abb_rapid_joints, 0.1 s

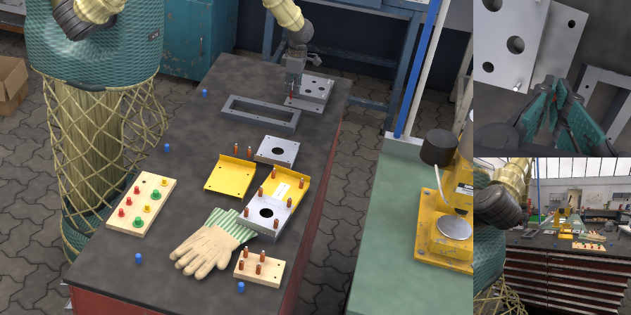R joints 134 -13 33 97 -25 -40 40, 673 168 69, 1 -1 -100, 22 -98 1, 5. Torso joints 713. Base. Camera 1363 -1544 1214, -36 69 -62, 86 50 7
MoveAbsJ [134.1,-13.5,33.2,97.1,-24.8,-40.1,39.7], vmax, fine, tool0;
g_MoveTo 4.7;
Set_torso [713.4];
Set_base [0.0,0.0,0.0];

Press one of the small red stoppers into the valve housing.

MoveAbsJ [133.7,-13.8,32.9,97.1,-24.9,-39.4,39.7], vmax, fine, tool0;
g_MoveTo 0.0;
Set_base [0.1,0.0,0.0];
